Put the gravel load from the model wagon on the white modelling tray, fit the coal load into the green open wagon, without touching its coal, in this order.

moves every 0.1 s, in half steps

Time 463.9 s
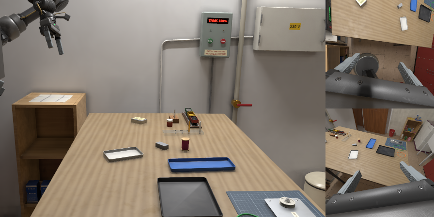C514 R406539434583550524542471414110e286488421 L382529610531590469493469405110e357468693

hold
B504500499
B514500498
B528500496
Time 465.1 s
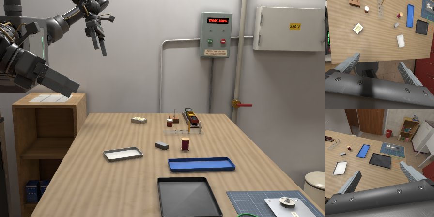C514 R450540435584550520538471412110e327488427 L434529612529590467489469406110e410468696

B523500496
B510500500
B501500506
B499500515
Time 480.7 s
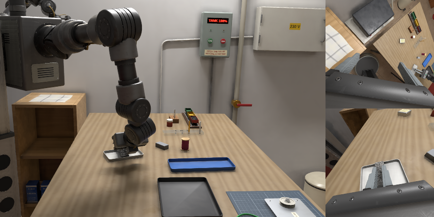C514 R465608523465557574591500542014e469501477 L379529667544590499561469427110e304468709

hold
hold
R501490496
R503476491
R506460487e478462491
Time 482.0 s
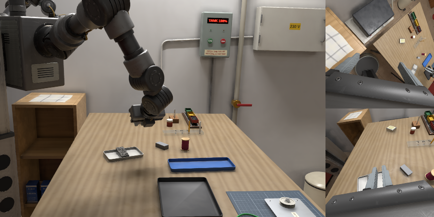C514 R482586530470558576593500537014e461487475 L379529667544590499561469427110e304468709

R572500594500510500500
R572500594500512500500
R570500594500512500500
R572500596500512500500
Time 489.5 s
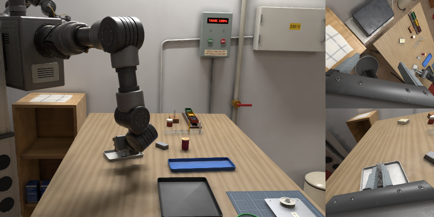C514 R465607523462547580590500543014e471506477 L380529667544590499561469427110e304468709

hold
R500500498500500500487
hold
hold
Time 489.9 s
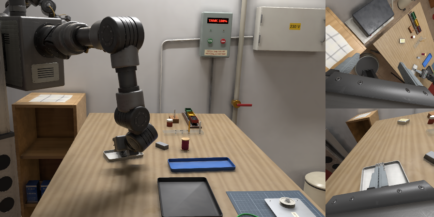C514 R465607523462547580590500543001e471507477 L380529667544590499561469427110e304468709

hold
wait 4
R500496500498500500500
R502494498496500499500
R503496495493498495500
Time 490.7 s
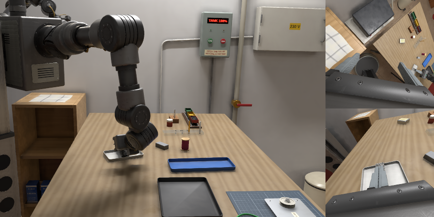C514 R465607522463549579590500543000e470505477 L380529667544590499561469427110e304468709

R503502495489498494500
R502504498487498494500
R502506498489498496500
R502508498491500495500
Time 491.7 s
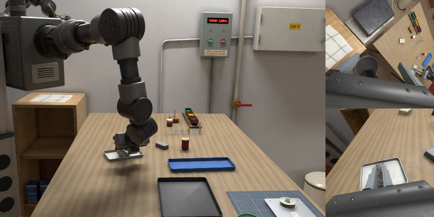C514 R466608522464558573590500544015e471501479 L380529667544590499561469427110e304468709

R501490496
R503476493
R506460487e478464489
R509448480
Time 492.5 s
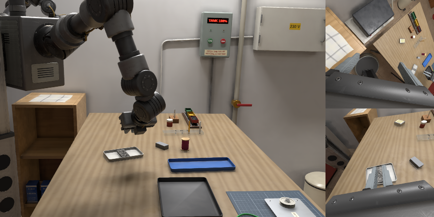C514 R472590517465559573590500543015e463485477 L379529666544590499561469427110e304468709

R571472578500510500500
R571490590500512500500
R572498596502512500500e518532501
R570500596502512500500e521536503
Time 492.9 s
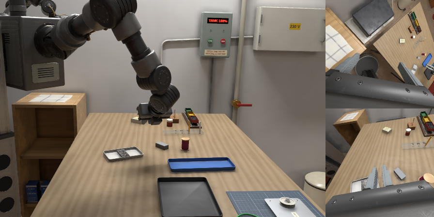C514 R488586537471558576593500535015e465487478 L380529667544590499561469427110e304468709

R570500596500512500500e528538510
R570500596500512500500e533540515
R572500596500512498500e535544519
R570500596500512498500
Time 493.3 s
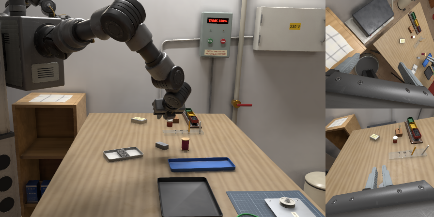C514 R500586553476558578596501529015e471496481 L380529667544590499561469427110e304468709

R570500596500512498500
R570498594500512500500
R570500594500512500500
R570500596502512500500
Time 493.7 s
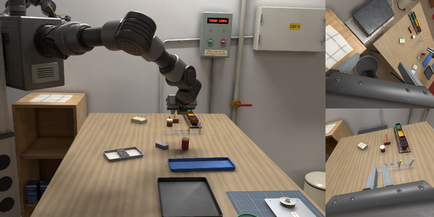C514 R516586575483558579598501521015e480506487 L380529667544590499561469427110e304468709

R572504594502512498500
R572510594500512498500
R573518589500512500500
R573524585500512500500
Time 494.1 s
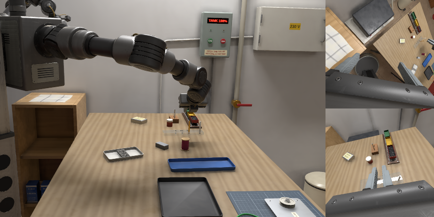C514 R531589593489558581599501513015e488521498 L380529667544590499561469427110e304468709

R562526571500510500500
R552524558500508498500
R537518539
R522512525500504498500
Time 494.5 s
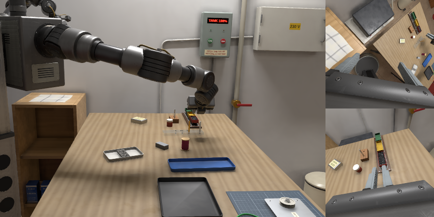C514 R540593603493558581600500509015e494531510 L380529667544590499561469427110e304468709

R512506512
R505502505
R502500502
hold
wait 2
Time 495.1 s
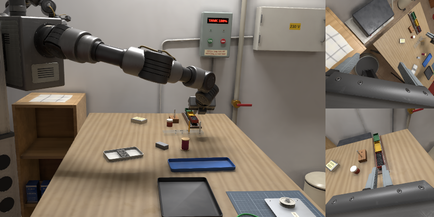C514 R541594605494558581600500508015e494533513 L380529667544590499561469427110e304468709

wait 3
R499502508
R497508521
R496514537
R496520549e510512535
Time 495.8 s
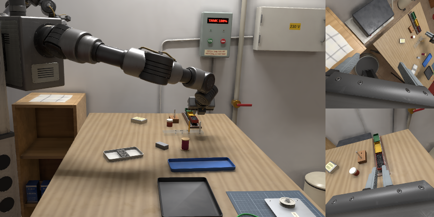C514 R541595609494558582600500508015e495534515 L380529666544590499561469427110e304468709

R497522555e509518541
R495522558e509524545
R494520550e506522539
R498516539
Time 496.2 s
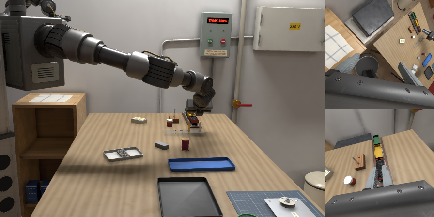C514 R540600619493558581600500508015e497538524 L380529667544590499561469427110e304468709

R498512527
R499512516
R498510512
R500510510
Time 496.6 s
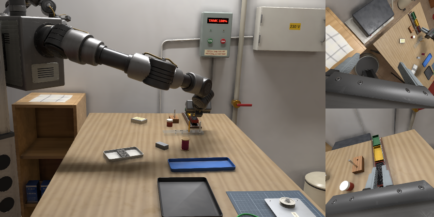C514 R540602624494558581600500508015e497540528 L380529667544590499561469427110e304468709

hold
R500502502
hold
R498500500500500500486
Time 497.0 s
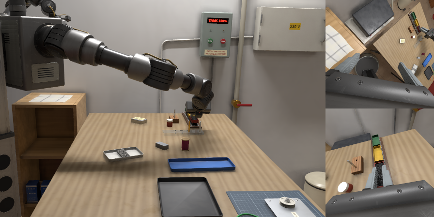C514 R540603624494558581600500508015e497541528 L380529667544590499561469427110e304468709

hold
hold
hold
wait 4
R500492500
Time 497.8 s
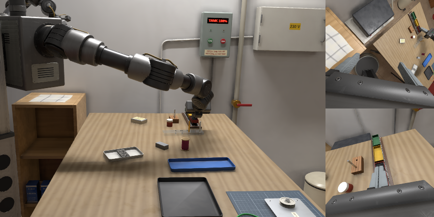C514 R540603624494558581600500508001e497541528 L380529667544590499561469427110e304468709

R500482500
R500472500
R500466502
R497466519500500502500
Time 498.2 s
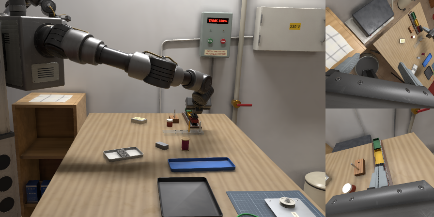C514 R540597625494558581600500507001e497539527 L380529667544590499561469427110e304468709

R497468541499500504500
R494480566497500509500
R495494580495500509500
R494502586493500509500
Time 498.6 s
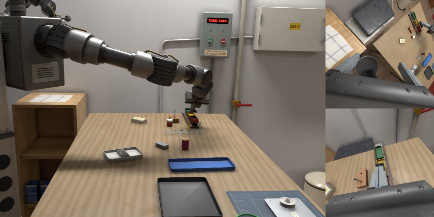C514 R539594638491559580600506508001e499538537 L380529667544590499561469427110e304468709

R494500586493500509500
R494500586493500509500
R493500584495500509500
R495500580495502509500
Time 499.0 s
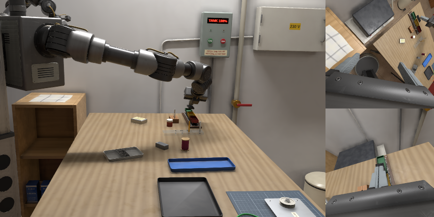C514 R538595655486561578599513508001e500537558 L380529667544590499561469427110e304468709

R495502572495502507500
R496508553495500505500
R497514533
R498518514
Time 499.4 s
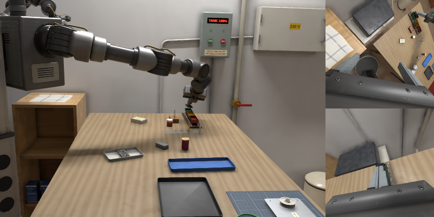C514 R537597665484563576598516507001e496535576 L379529667544590499561469427110e304468709

R501520504500502500500
R502514498
hold
hold
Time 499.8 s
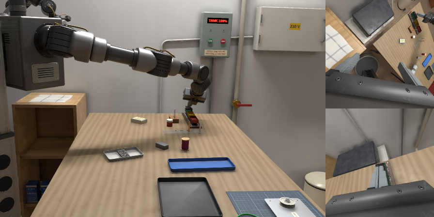C514 R537599665485563576598516506001e496536577 L380529667544590499561469427110e304468709

R498500500
hold
R500502500
R500504500
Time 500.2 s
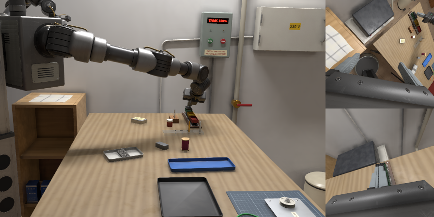C514 R537599665485563576598516506001e496537577 L380529667544590499561469427110e304468709

R500504500
R500504500
R500504502
R503502504
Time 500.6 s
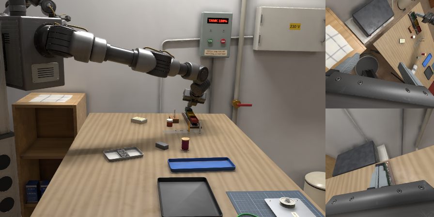C514 R537600665485563576598516506001e495537578 L380529667544590499561469427110e304468709

R505502505
R505500503
R500504502502500498500
R498508502505500493500
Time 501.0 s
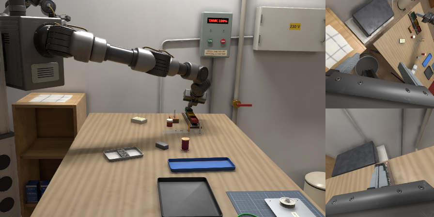C514 R538600665485562577599515506001e495537580 L379529667544590499561469427110e304468709

R498510500506500489500
R496508501510500484500
R496508501510500484500
R496508499510498484500
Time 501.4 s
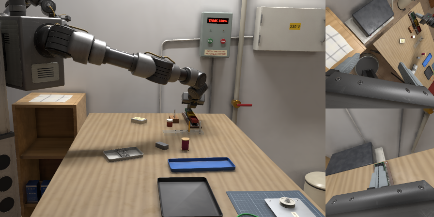C514 R537602665491559580600505507001e496542570 L380529666544590499561469427110e304468709

R496506501506498489500
R496506501
hold
R500504500
hold
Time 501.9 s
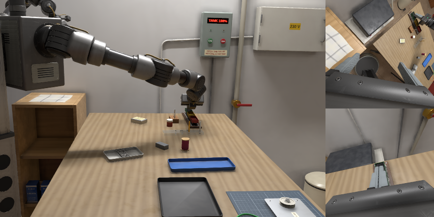C514 R537603665493557582600501508001e496544566 L379529667544590499561469427110e304468709

hold
R500502500500502500513
hold
hold
hold
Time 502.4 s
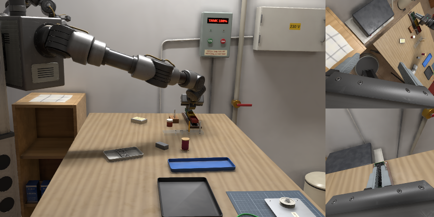C514 R537603665494557582600501507014e496545566 L380529667544590499561469427110e304468709

hold
hold
R500494498
R499486494
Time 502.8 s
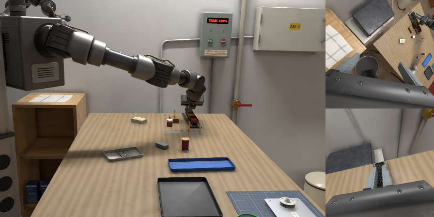C514 R537603665494557582600501507014e497545566 L380529667544590499561469427110e304468709

R502476488500500500506
R503466479
R503454469500500500516
R503444457e513480445
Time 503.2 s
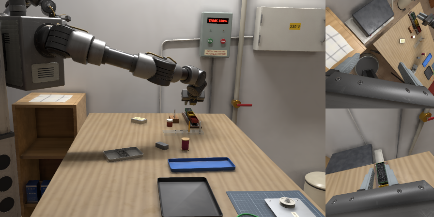C514 R537595660494557582600501507032e498542559 L380529667544590499561469427110e304468709

R504434449500498500508e510474438
R503426443e512470437
R503428445
R502438453
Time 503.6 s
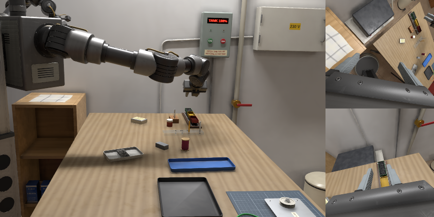C514 R538582649494557582600501507040e500536547 L380529667544590499561469427110e304468709

R502454465
R502470477
R500484486
hold
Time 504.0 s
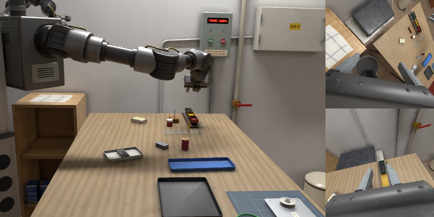C514 R538576645493557582600501508040e501533541 L380529667544590499561469427110e304468709

R500496500500500500500
hold
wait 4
R498500500
hold
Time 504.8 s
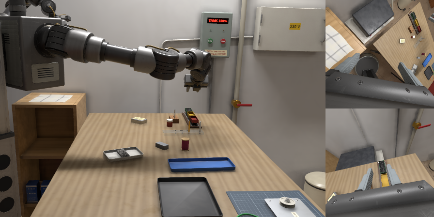C514 R538576645493557582600501508040e501533541 L380529667544590499561469427110e304468709

hold
hold
hold
hold
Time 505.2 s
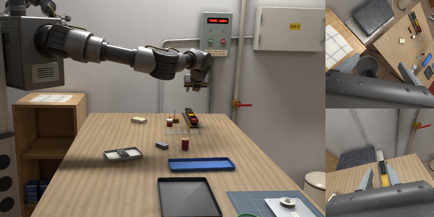C514 R538576645493557582600501508040e501533541 L380529667544590499561469427110e304468709

hold
hold
hold
hold
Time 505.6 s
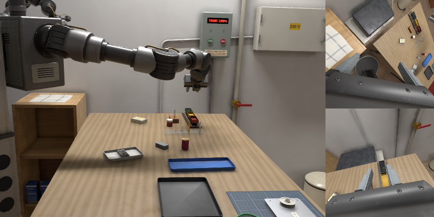C514 R538576645493557582600501508040e501533541 L380529667544590499561469427110e304468709

done
